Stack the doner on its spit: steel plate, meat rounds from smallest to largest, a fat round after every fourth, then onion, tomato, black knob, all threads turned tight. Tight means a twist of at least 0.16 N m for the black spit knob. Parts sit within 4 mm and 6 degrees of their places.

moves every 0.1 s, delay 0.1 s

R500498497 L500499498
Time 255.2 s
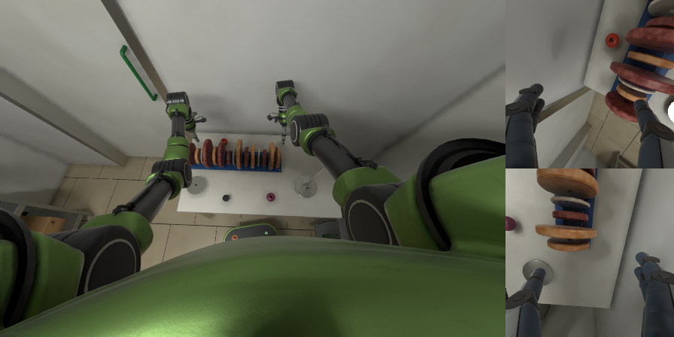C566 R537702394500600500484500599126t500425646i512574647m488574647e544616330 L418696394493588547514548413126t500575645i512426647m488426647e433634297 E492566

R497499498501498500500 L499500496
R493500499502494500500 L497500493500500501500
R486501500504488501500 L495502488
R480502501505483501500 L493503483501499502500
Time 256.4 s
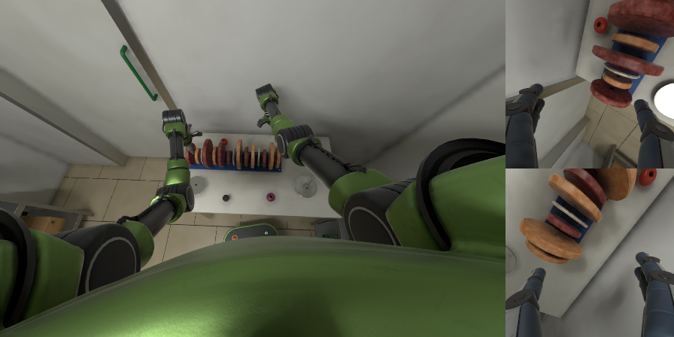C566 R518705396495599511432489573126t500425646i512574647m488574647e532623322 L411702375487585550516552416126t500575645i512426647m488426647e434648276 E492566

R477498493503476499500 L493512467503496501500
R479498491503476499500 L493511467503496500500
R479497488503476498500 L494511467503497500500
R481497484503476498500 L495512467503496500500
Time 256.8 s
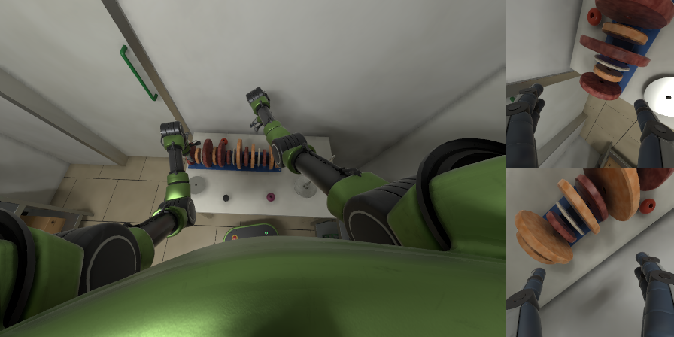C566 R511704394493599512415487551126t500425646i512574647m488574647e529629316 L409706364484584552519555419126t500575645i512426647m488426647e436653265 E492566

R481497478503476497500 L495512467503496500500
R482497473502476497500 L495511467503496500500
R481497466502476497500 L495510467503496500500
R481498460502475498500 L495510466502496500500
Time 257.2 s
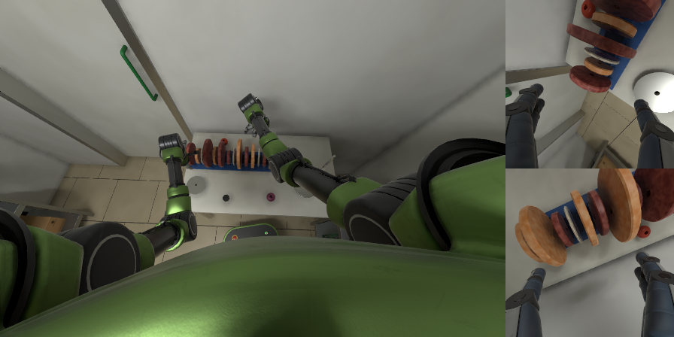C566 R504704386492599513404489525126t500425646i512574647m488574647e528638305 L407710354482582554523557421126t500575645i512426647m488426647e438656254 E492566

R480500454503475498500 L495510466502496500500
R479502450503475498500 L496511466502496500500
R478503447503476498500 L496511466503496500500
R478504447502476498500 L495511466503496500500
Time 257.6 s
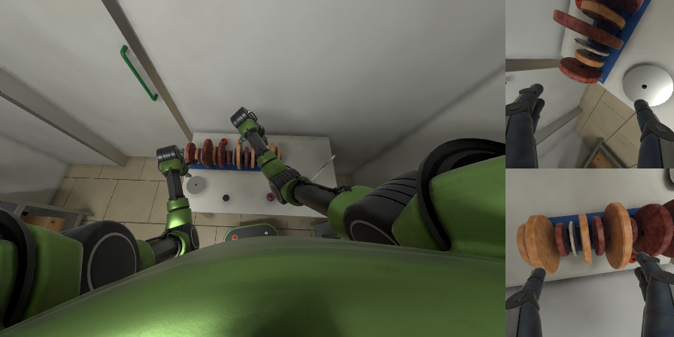C566 R496704369491599514401492493126t500425646i512574647m488574647e530648289 L405714342479580556527560424126t500575645i512426647m488426647e441658244 E492566

R479505448502476498500 L495510467503496500500
R480506449502476498500 L495510467502496500500
R481506450502476498500 L496510468502496501500
R482505451502475498500 L497510470502496501500
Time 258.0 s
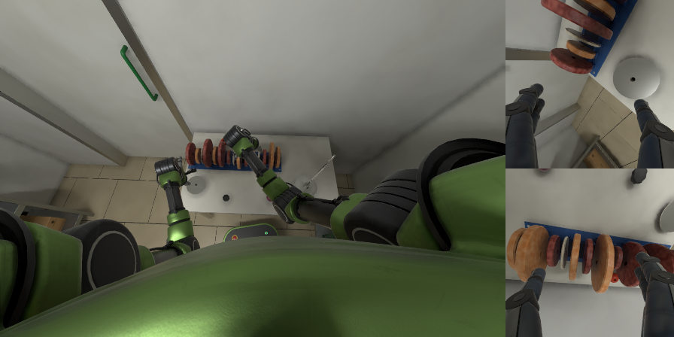C566 R490706354490599514405494469126t500425646i512574647m488574647e534654274 L404717333477579557530561427126t500575645i512426647m488426647e444658234 E492566

R484505453502476498500 L498509473501496501500
R487504455503476498500 L498507476501497501500
R490503461502480498500 L498505481501497501500
R493502469502484498500 L499504485
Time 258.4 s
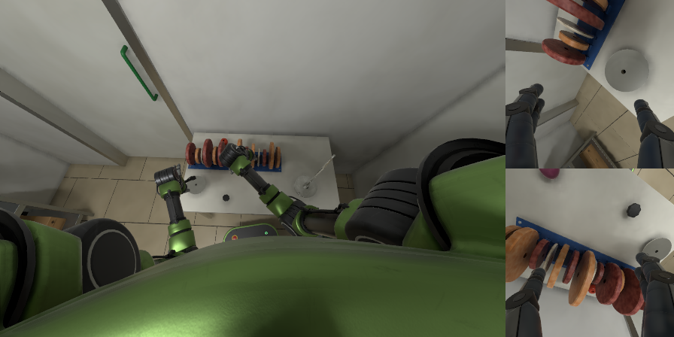C566 R485707339489598514417498444126t500425646i512574647m488574647e541657264 L403720325474578557532563429126t500575645i512426647m488426647e447658227 E492566

R495501480501489498500 L500503490
R498501489
hold
hold
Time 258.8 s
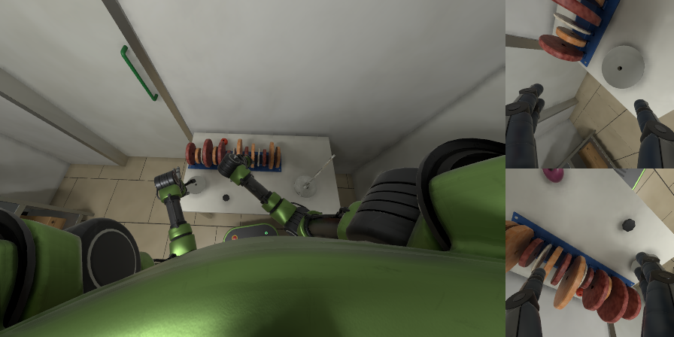C566 R484708335489598514423500437126t500425646i512574647m488574647e543657261 L403721323473578557533563430126t500575645i512426647m488426647e448658225 E492566

hold
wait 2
R501499498 L501498498
R501499498 L501498498
R501499498
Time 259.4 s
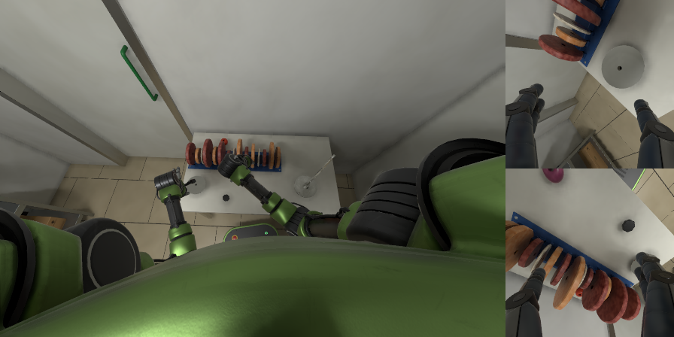C566 R484708334489599513423500437126t500425646i512574647m488574647e543658261 L403721322473578557533563430126t500575645i512426647m488426647e448658225 E492566

hold
hold
hold
B500505499
B501513496
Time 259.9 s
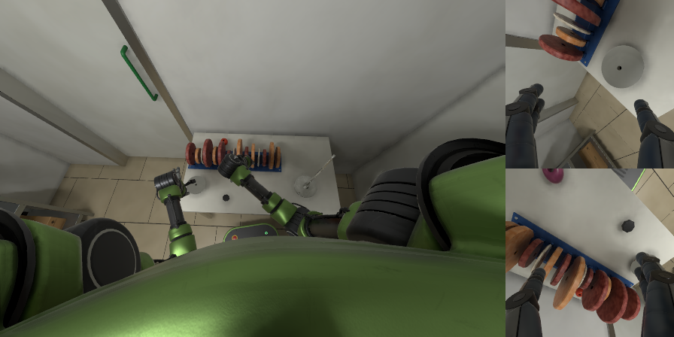C566 R484708334489598513423500437126t500425646i512574647m488574647e543658260 L402721322473578557533563430126t500575645i512426647m488426647e448658225 E492566

B502524493
B502532491
B502541489
B503548486
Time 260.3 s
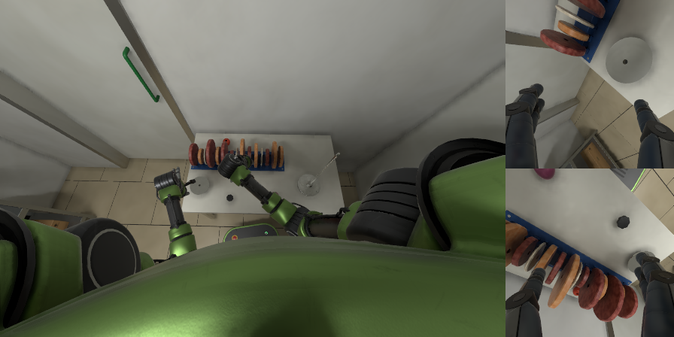C566 R483708334489598513423500437126t500425646i512574647m488574647e542657260 L402721322473578557533563430126t500575645i512426647m488426647e447658225 E492566

L499500498 B504555484
B505559483
B505563482
B505566481
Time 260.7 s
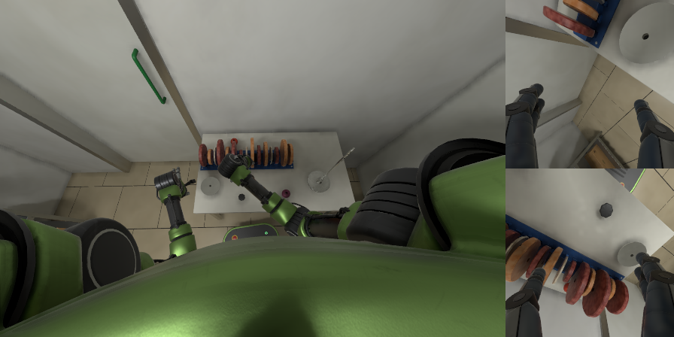C566 R484708334489598513423500437126t500425646i512574647m488574647e543658261 L402721322473578557533563430126t500575645i512426647m488426647e448658225 E492566

B505567481
B505567481
B504566481
B504563482
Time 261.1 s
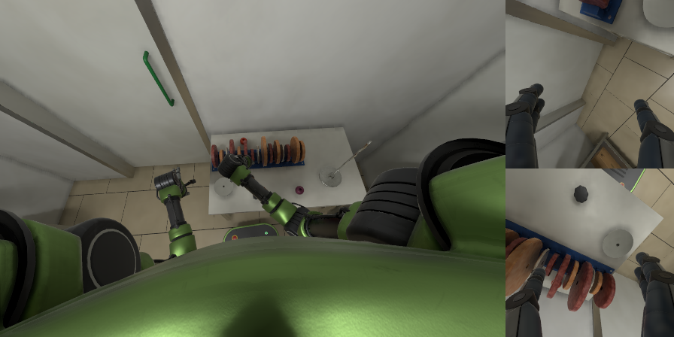C566 R484708334489599513423500437126t500425646i512574647m488574647e544658261 L403721322473578557533563430126t500575645i512426647m488426647e449658225 E492566

B504558484
B504553485
R503500500500500501500 B503547486
B503539489
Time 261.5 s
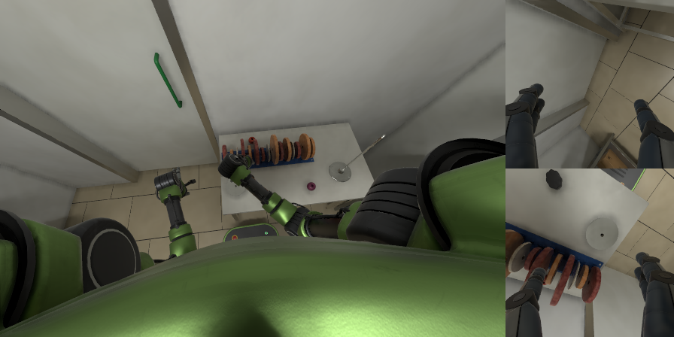C566 R485708334489598513423500437126t500425646i512574647m488574647e546658261 L403721322473578557533563430126t500575645i512426647m488426647e451658225 E492566

B502531492
B501522494
B501512496
hold
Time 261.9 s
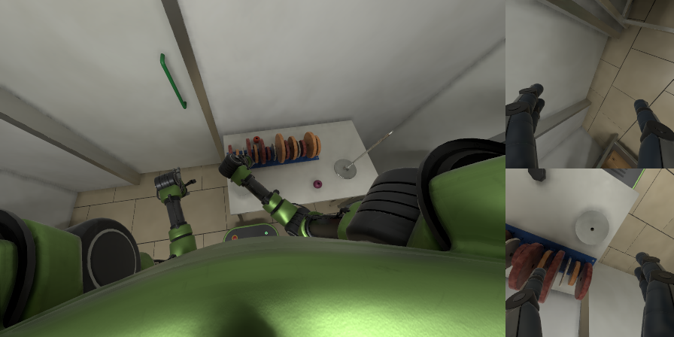C566 R485708334489598514423500437126t500425646i512574647m488574647e545658260 L404721322473578557533563430126t500575645i512426647m488426647e450658225 E492566

hold
hold
hold
hold
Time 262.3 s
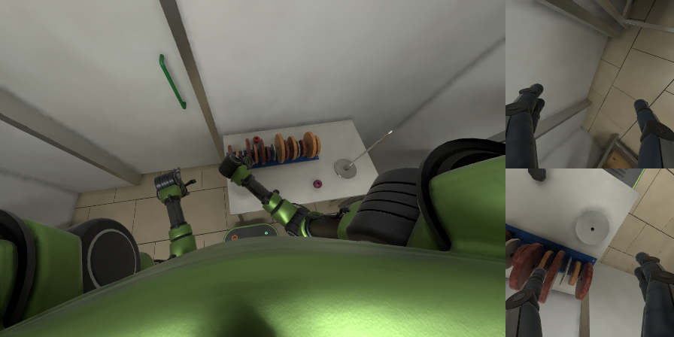C566 R484708334488598513423500437126t500425646i512574647m488574647e542658260 L402721322473578557533563430126t500575645i512426647m488426647e447658225 E492566

hold
hold
hold
hold
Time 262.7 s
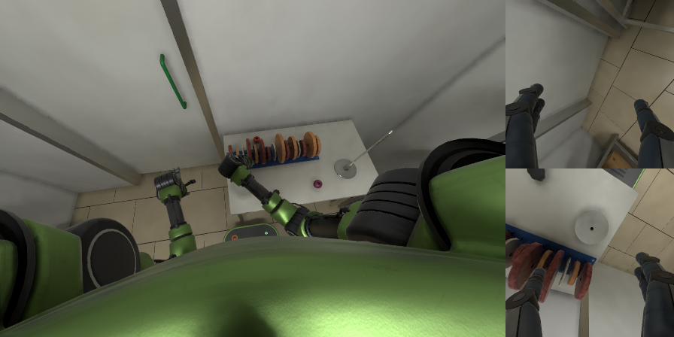C566 R484708334489598513423500437126t500425646i512574647m488574647e544658260 L403721322473578557533563430126t500575645i512426647m488426647e449658225 E492566

E499499
E484492
E457478
E431464
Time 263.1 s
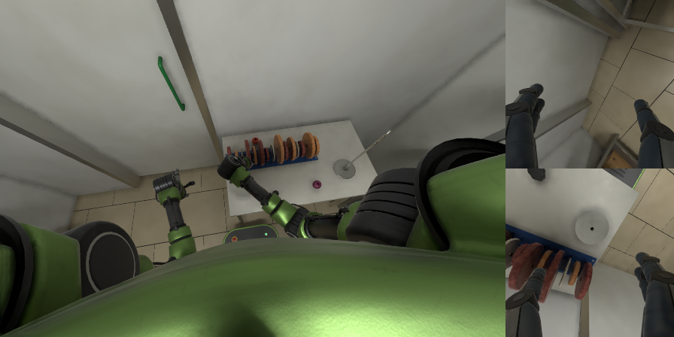C564 R475708332488598512428500430126t500425646i512574647m488574647e541658263 L395722313468578554539563433126t500575645i512426647m488426647e449658220 E487563

E421459
E436467
hold
hold
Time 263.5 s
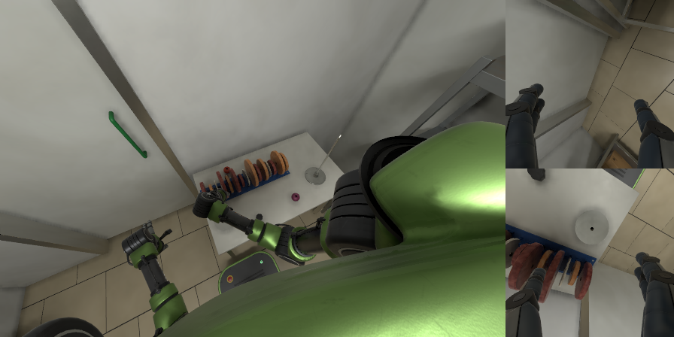C556 R452711321485598509447500415126t500425646i512574647m488574647e532661271 L379724284456578545554563444126t500575645i512426647m488426647e454661206 E473556

hold
hold
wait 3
R501501499 L501501499
R501506499e500507500 L501506499e500507500
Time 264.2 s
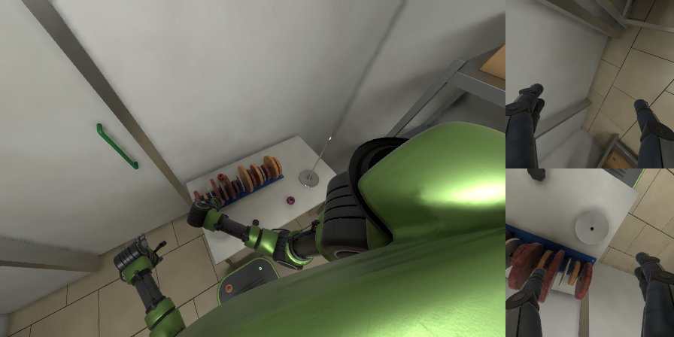C556 R450711320485598509449500414126t500425646i512574647m488574647e531661271 L378724281455578544555563445126t500575645i512426647m488426647e454661205 E471556

R501513499e500514500 L501513499e500514500
R501522500e500522500 L501521500e500522500
R501528500e500525500 L501528500e499526501
R501532500e500527500 L501531500e499527501
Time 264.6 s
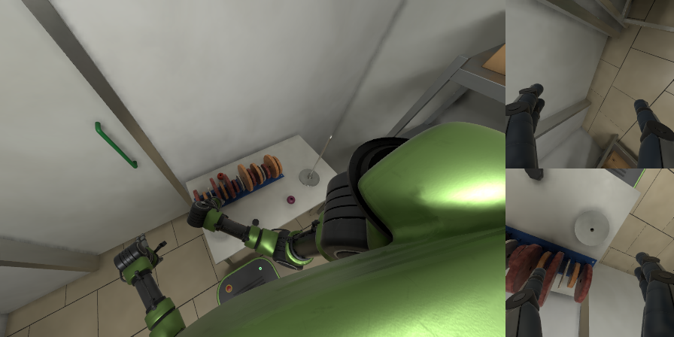C556 R450712320485598509449500414126t500425646i512574647m488574647e531661272 L378725281455578544555563445126t500575645i512426647m488426647e454661205 E471556

R501530499e500527500 L501530499e499527501
R501528499e500527500 L501528499e500527500
R501526499e500527500 L501526499e500527500
R501526499e499527500 L501526499e500527500
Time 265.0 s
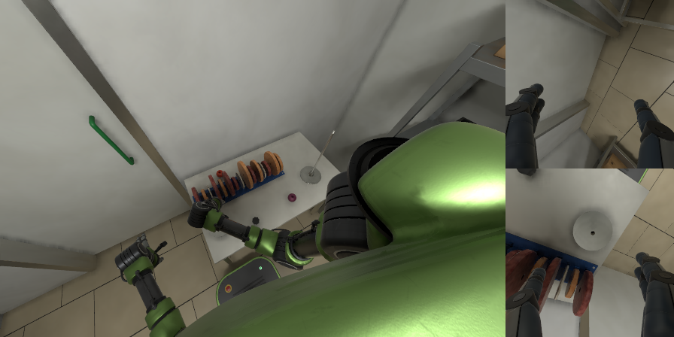C556 R450713320485598509449500414126t500425646i512574647m488574647e531662271 L378726281455578544555563445126t500575645i512426647m488426647e454662205 E471556

R500526500e499527500 L501526500e500527501
R500526500e499527500 L500526500e499527501
R500527500e499527500 L500527500e499527501
R501526499e500527500 L500526499e500527500
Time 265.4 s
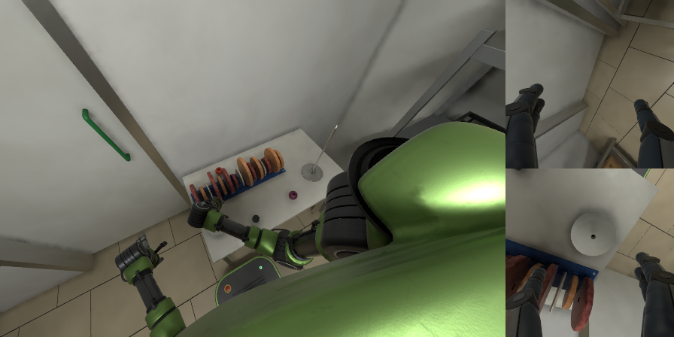C556 R450713320485598509449500414126t500425646i512574647m488574647e531662272 L378726281455578544555563445126t500575645i512426647m488426647e454662206 E471556

R501526499e500527500 L501526499e500527500
R501526499e500527500 L501526499e500527500
R501525500e500527500 L501525500e500527500
R501521500e500527500 L501521500e500527500
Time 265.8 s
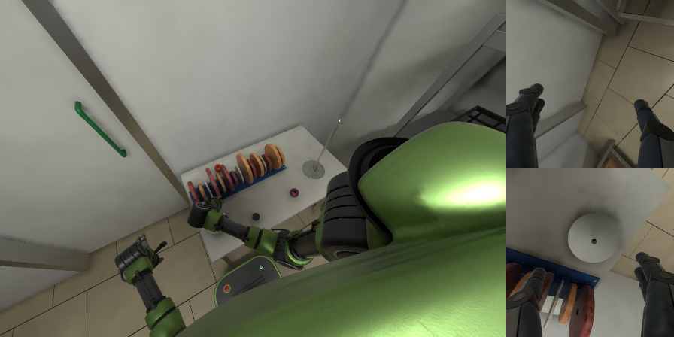C556 R450713320485598509449500414126t500425646i512574647m488574647e531662271 L378726281455578544555563445126t500575645i512426647m488426647e454662206 E471556

R501513500e500521500 L501513500e500521500
R501506499
L501501499
hold
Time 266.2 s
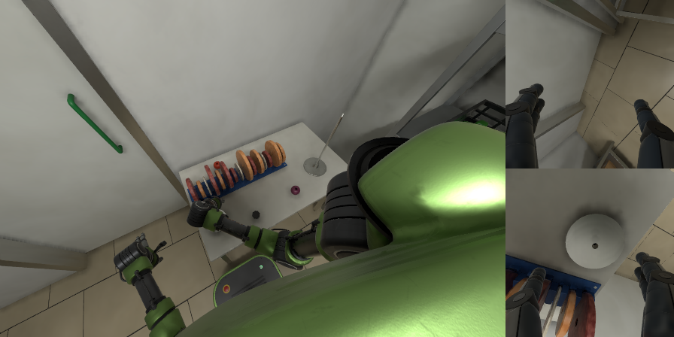C556 R450711320485598509449500414126t500425646i512574647m488574647e531661271 L378724281455578544555563445126t500575645i512426647m488426647e454661205 E471556

hold
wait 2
Rt500496498i500504498m500504498
Rt500487493i500514493m500514493
Rt500478486i500523487m500523487
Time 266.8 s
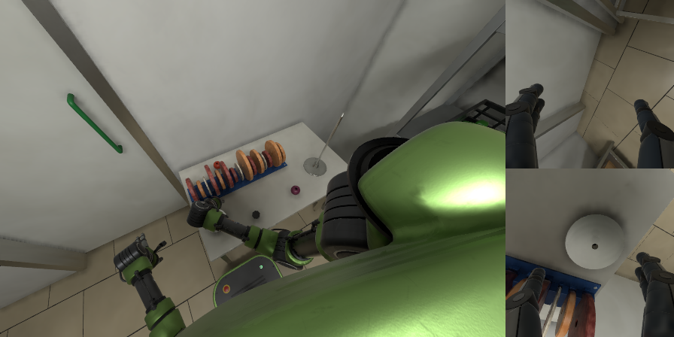C556 R450711320485598509449500414126t500421644i512578645m488578645e531661271 L378724281455578544555563445126t500575645i512426647m488426647e454661205 E471556

Rt500476483i500524484m500524484
Ri500517487m500517487
hold
hold
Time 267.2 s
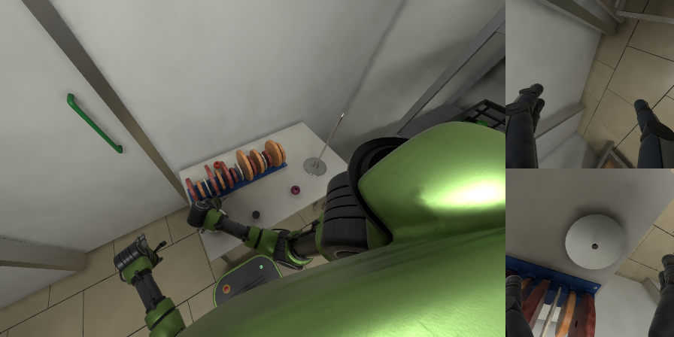C556 R450711320485598509449500414126t500398628i512601630m488601630e531661272 L378724281455578544555563445126t500575645i512426647m488426647e454661205 E471556

hold
R501509499t500504503i500496503m500496503
R501518498t500513509i500487508m500487508
R502531497t500513509i500487508m500487508
R502537496t500502502i500499501m500499501
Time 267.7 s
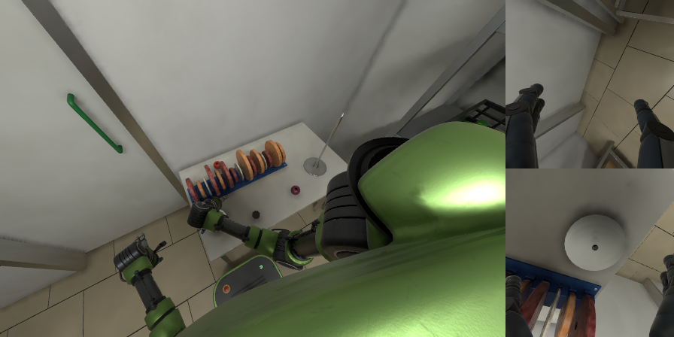C556 R450715320485598509449500414126t500405633i512594634m488594634e531661271 L378724281455578544555563445126t500575645i512426647m488426647e454661205 E471556

R502537497t500516508i500488506m500488506
R501532498t500506504i500494503m500494503
R500525499t500518509i500484508m500484508
R500519499t500496498i500502500m500502500
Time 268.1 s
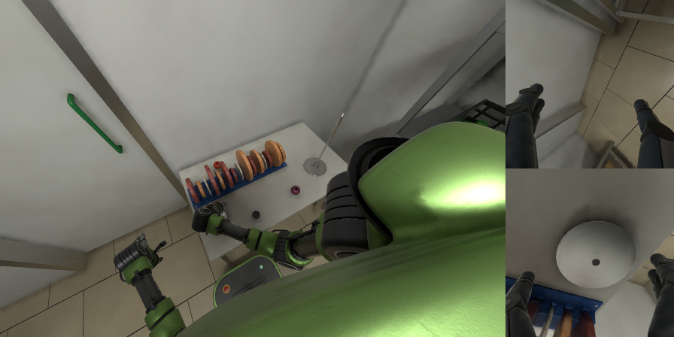C556 R450726319485598509449500414126t500416640i512584639m488584639e531661271 L378724281455578544555563445126t500575645i512426647m488426647e454661205 E471556

R501512499
Ri500506497m500506497
hold
hold
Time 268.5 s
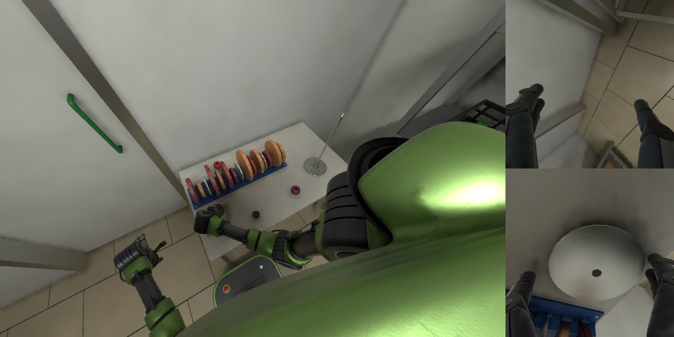C556 R450730319485598509449500414126t500413638i512586639m488586639e531661272 L378724281455578544555563445126t500575645i512426647m488426647e454661205 E471556

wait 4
R500500500
hold
hold
hold
Rt500504503i500496503m500496503
R501499500t500511507i500488507m500488507
Rt500512507i500488507m500488507
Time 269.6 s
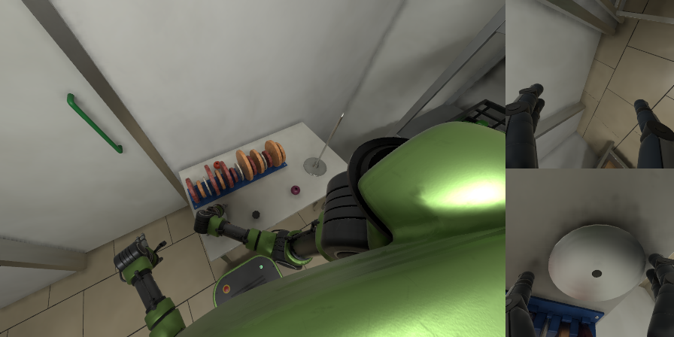C556 R450731319485598509449500414126t500416640i512583641m488583641e530661272 L378724281455578544555563445126t500575645i512426647m488426647e454661205 E471556

Rt500512506i500488506m500488506
Rt500511502i500501499m500501499
R501500500t500511501
Rt500512500
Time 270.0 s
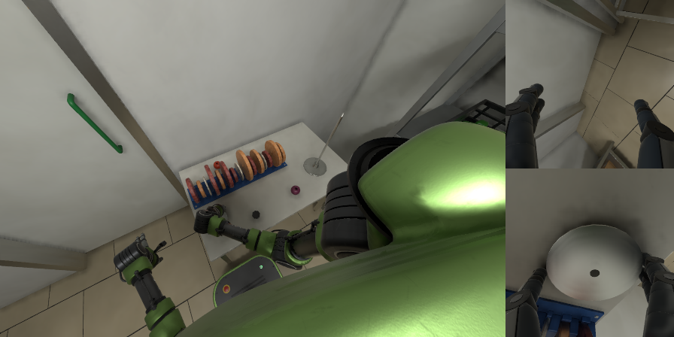C556 R450730319485598509449500414126t500431646i512578644m488578644e530661272 L378724281455578544555563445126t500575645i512426647m488426647e454661205 E471556

Rt500505501i500500501m500500501
Rt500509503i500490505m500490505
Rt500504500i500495503m500495503
Rt500497499i500493502m500489502
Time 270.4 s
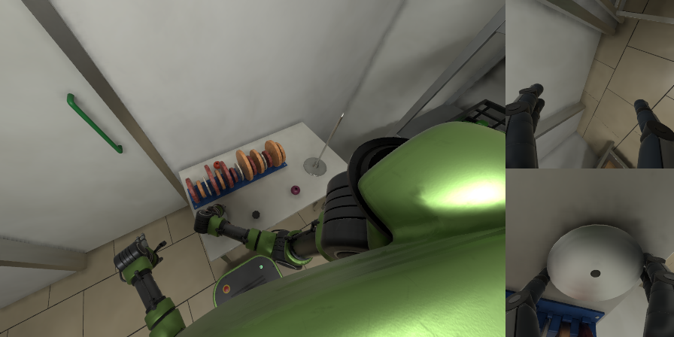C556 R450730319485598509449500414122t500438646i512577645m488576645e530661272 L378724281455578544555563445126t500575645i512426647m488426647e454661205 E471556

Rt500508501i500494502m500494502
Rt500521502i500485505m500486505
Rt500535501i500480506m500482506
Rt500532501m500479506
Rt500533499i500474507m500473507
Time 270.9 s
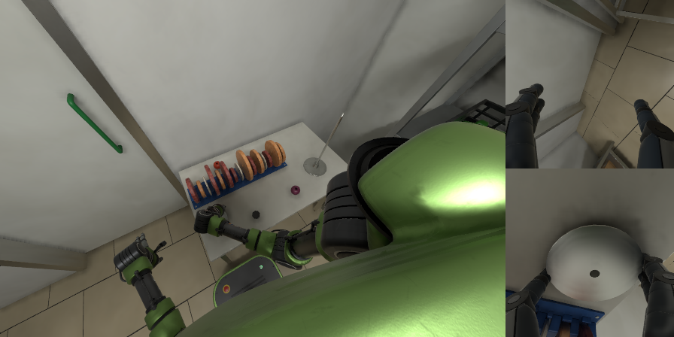C556 R450731319485598509449500414118t500440646i512575645m488575646e530661272 L378724281455578544555563445126t500575645i512426647m488426647e454661205 E471556

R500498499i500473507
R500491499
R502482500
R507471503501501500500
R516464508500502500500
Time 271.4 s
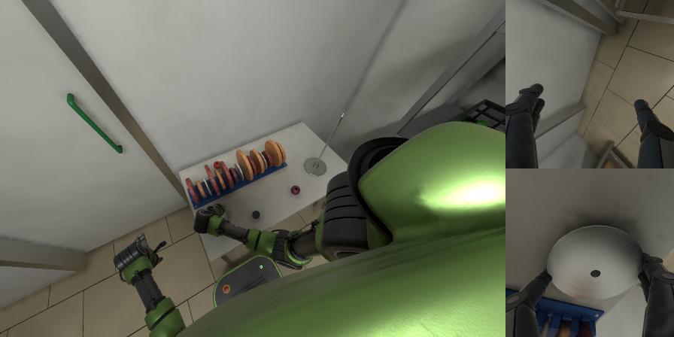C556 R451728319485598509449500414117t500441646i512575646m488575646e532661271 L378724281455578544555563445126t500575645i512426647m488426647e454661205 E471556

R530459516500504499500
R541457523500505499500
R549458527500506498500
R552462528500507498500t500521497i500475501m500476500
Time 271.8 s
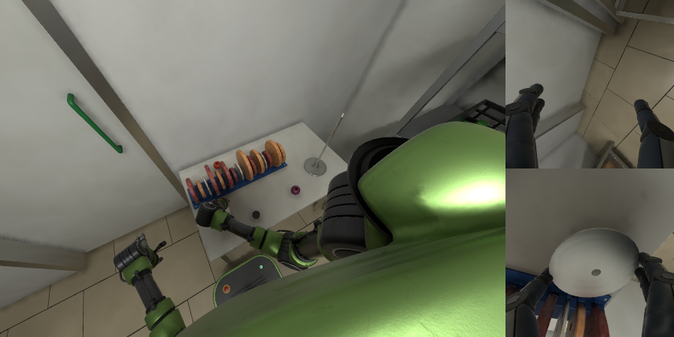C556 R460715325486598509445500416077t500462646i512557651m488556651e538662269 L378724281455578544555563445126t500575645i512426647m488426647e454661205 E471556

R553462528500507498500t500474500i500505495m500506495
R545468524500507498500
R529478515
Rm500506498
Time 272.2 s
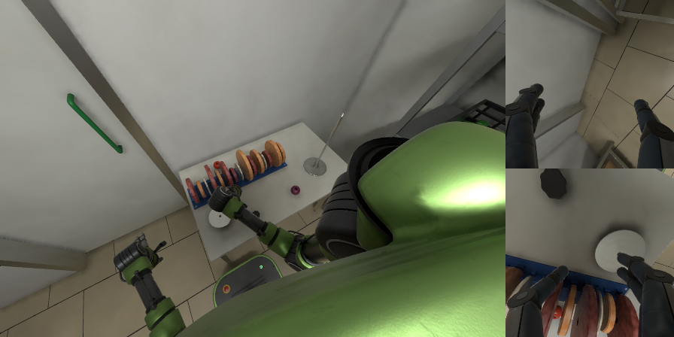C556 R476703334488599510439501421090t500447647i512554648m488555648e543662267 L378724281455578544555563445126t500575645i512426647m488426647e454661205 E471556

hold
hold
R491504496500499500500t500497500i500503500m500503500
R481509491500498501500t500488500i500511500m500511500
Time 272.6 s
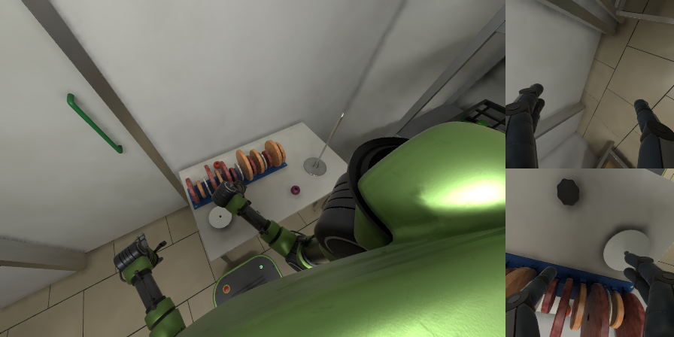C556 R477702335489599510438501421100t500441646i512558647m488558647e543662267 L378724281455578544555563445126t500575645i512426647m488426647e454661205 E471556

R467516484500497502500t500482498i500519498m500518498
R458522479500497502500t500475492i500524492m500524492
R455529476499497502500t500481492i500519492m500519492
R458532477
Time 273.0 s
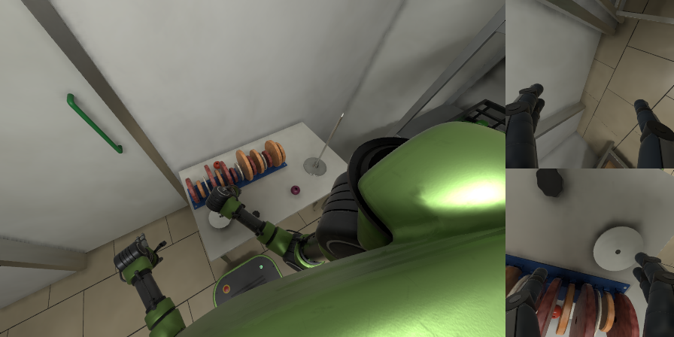C556 R467707330487599510441500420126t500420642i512579643m488578643e538662270 L378724281455578544555563445126t500575645i512426647m488426647e454661205 E471556

R470533482t500495497i500505497
R482528488501499501500
R492519494
hold
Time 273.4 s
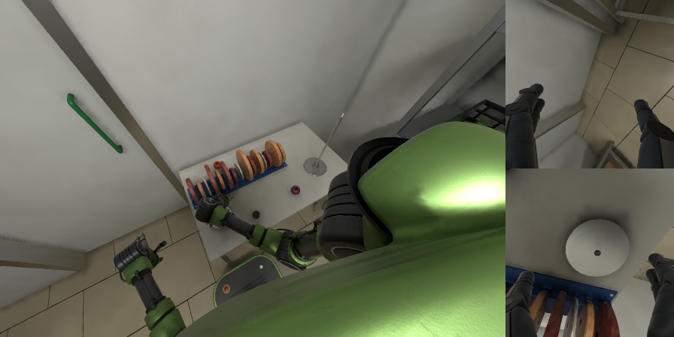C556 R457718324486599510442500418126t500412638i512587639m488586639e534661271 L378724281455578544555563445126t500575645i512426647m488426647e454661205 E471556

hold
R501500499
hold
hold
R501508500
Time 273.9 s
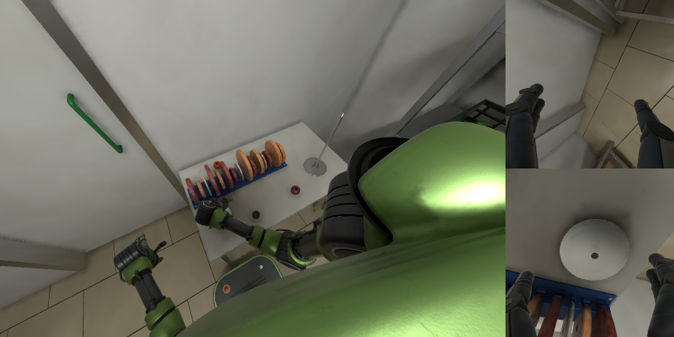C556 R456719324486598510442500418126t500412638i512587639m488586639e534661271 L378724281455578544555563445126t500575645i512426647m488426647e454661205 E471556

R501516500
R501523500
R501524499
R501522499
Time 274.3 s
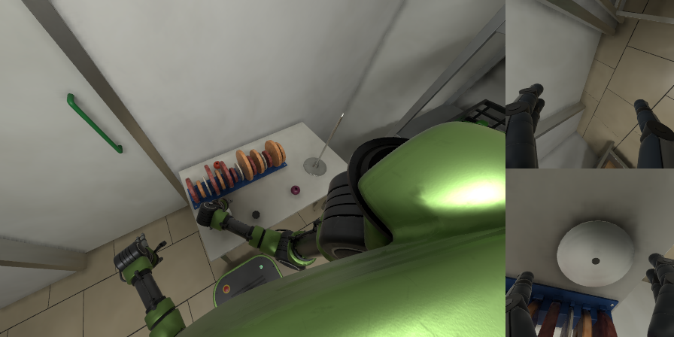C556 R456725324486599510442500418126t500412638i512587639m488586639e533661271 L378724281455578544555563445126t500575645i512426647m488426647e454661205 E471556

R501518499
R501511499
R501505500
hold
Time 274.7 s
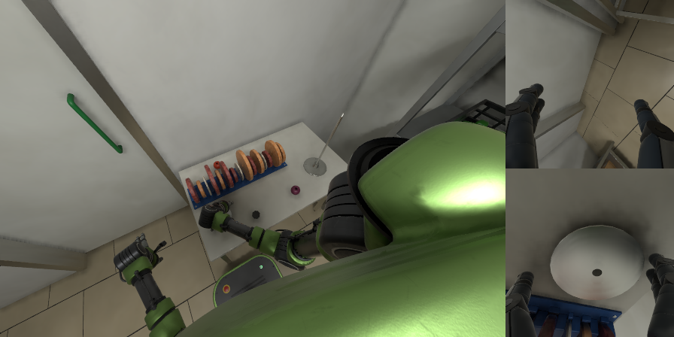C556 R457730324486599510442500418126t500412638i512587639m488586639e533661271 L378724281455578544555563445126t500575645i512426647m488426647e454661205 E471556

R501500500
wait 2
Rt500510506i500492505m500491505
Rt500514508i500488508m500487508
Rt500513507m500488507
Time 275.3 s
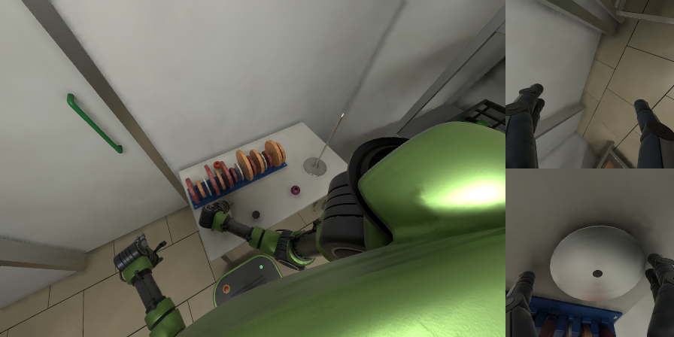C556 R457730324486598510442500418126t500419642i512581642m488581643e533661271 L378724281455578544555563445126t500575645i512426647m488426647e454661205 E471556

Rt500512503i500488504m500489504
Rt500510501i500500499m500502499
Rt500512500
Rt500508500i500497501m500497501
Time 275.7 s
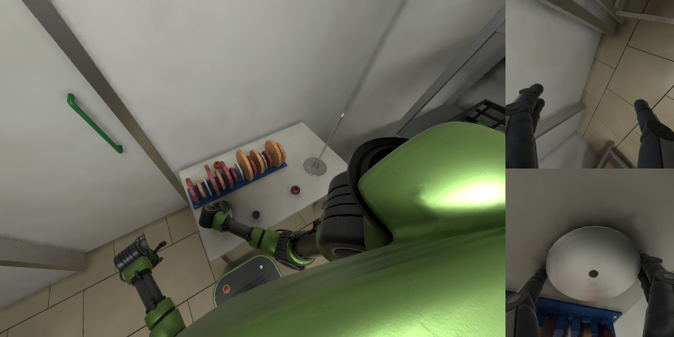C556 R457730324486599510442500418126t500433646i512576644m488578644e533661272 L378724281455578544555563445126t500575645i512426647m488426647e454661205 E471556

Rt500507502i500486504m500486504
Rt500520504i500475506m500474506
Rt500536502i500467506m500467506
Rt500542501i500468505m500467505
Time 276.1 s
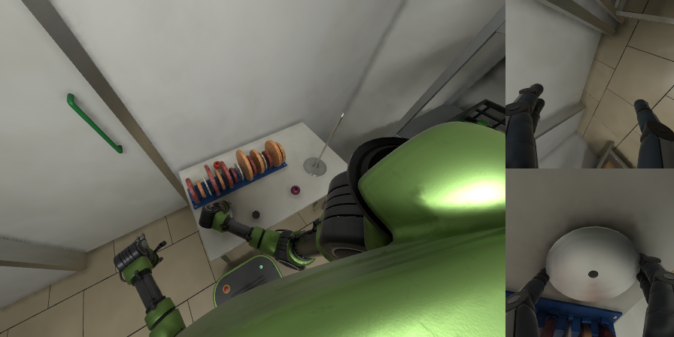C556 R457730324486598510442500418117t500436646i512569646m488570646e533661272 L378724281455578544555563445126t500575645i512426647m488426647e454661206 E471556

Rt500543499i500467504m500466504
R500497500
R500492499t500541499
R500490499
hold
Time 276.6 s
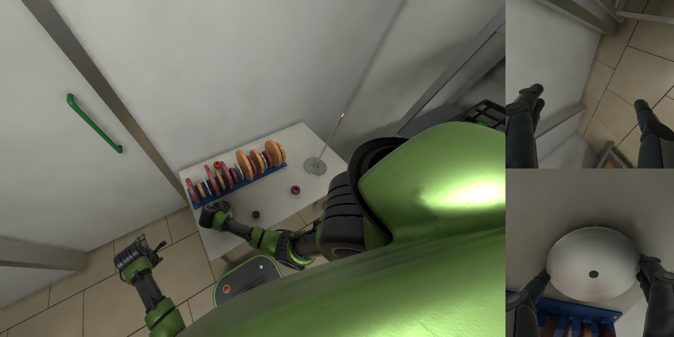C556 R457729324486599510442500418116t500437646i512570646m488571646e533661271 L378724281455578544555563445126t500575645i512426647m488426647e454661205 E471556

hold
R501495500
R501496500
hold
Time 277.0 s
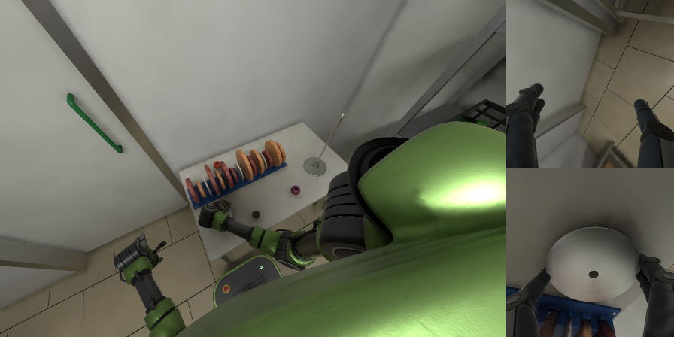C556 R457728324486599510442500418116t500437646i512570646m488571646e533661271 L378724281455578544555563445126t500575645i512426647m488426647e454661205 E471556

R501496499
R502487499
R505476501
R518466506500502499500
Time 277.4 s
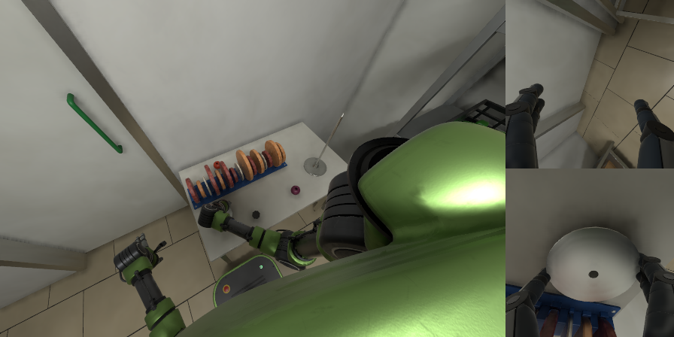C556 R457725324486598510442500418116t500437646i512570646m488571646e534661271 L378724281455578544555563445126t500575645i512426647m488426647e454661205 E471556

R532460512499504498500
R544457518499506498500
R549455522499506498500
R550455524499507498500
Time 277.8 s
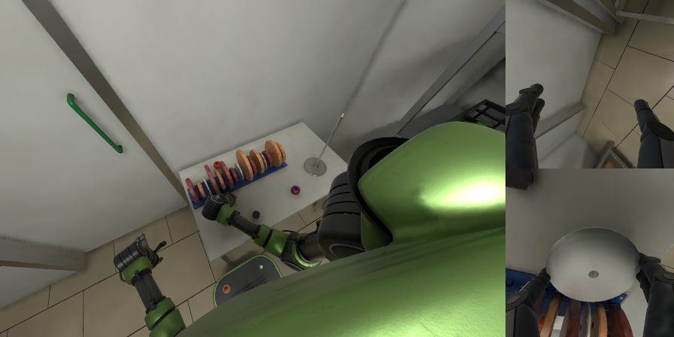C556 R469712330488599510438500421116t500437646i512570646m488571646e540662269 L378724281455578544555563445126t500575645i512426647m488426647e454661205 E471556

R550454526499507497500
R548454527499508497500
R548454529500508497500
R547455530500507498500
